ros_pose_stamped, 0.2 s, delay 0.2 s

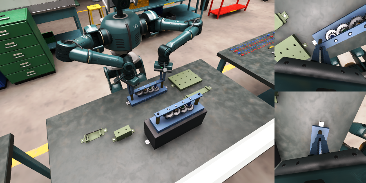R 389 -125 107, 0 0 -100, -93 -38 0, 8. L 391 110 107, 1 1 -100, -67 -74 -1, 8. Base. Camera 1007 -358 779, -64 28 -72, 46 89 -6
right_pose: {position: {x: 0.3888, y: -0.1254, z: 0.1067}, orientation: {x: 0.831, y: -0.557, z: 0.000, w: 0.001}}
right_gripper: {position: 0.0082}
left_pose: {position: {x: 0.3910, y: 0.1100, z: 0.1068}, orientation: {x: -0.933, y: 0.361, z: -0.002, w: 0.006}}
left_gripper: {position: 0.0082}
base: {forward: 0.0000, left: 0.0000, turn_left: 0.000}

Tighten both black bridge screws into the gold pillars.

right_pose: {position: {x: 0.3886, y: -0.1273, z: 0.1057}, orientation: {x: 0.705, y: -0.709, z: 0.002, w: 0.005}}
right_gripper: {position: 0.0000}
left_pose: {position: {x: 0.3907, y: 0.1104, z: 0.1058}, orientation: {x: -0.841, y: 0.541, z: 0.003, w: 0.006}}
left_gripper: {position: 0.0000}
base: {forward: -0.0001, left: 0.0002, turn_left: 0.000}
